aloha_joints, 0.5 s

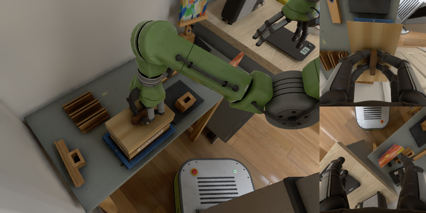R joints -32 -32 85 59 122 145 64, 389 -5 243, 0 0 -100, 0 100 0, 126, tips 18 -74 147, 18 74 147, -18 74 147, -18 -74 147. L joints 72 -38 45 100 127 133 99, 148 454 140, -5 4 -100, -75 -66 1, 9, tips 18 14 145, 18 -11 145, -18 -12 146, -18 13 146. Torso joints 827. Base. Camera -157 474 649, 54 -11 -83, -4 -99 11
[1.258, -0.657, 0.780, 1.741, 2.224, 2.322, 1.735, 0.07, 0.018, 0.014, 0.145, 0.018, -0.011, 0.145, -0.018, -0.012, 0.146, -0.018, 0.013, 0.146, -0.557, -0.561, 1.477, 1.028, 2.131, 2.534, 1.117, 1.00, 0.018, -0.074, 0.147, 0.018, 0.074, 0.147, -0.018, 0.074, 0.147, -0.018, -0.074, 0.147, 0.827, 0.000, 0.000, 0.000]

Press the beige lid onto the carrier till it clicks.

[1.257, -0.648, 0.773, 1.733, 2.228, 2.319, 1.740, 0.08, 0.018, 0.016, 0.145, 0.018, -0.012, 0.145, -0.018, -0.013, 0.146, -0.018, 0.015, 0.146, -0.558, -0.559, 1.473, 1.028, 2.132, 2.532, 1.120, 1.00, 0.018, -0.074, 0.147, 0.018, 0.074, 0.147, -0.018, 0.074, 0.147, -0.018, -0.074, 0.147, 0.827, 0.000, 0.000, 0.000]
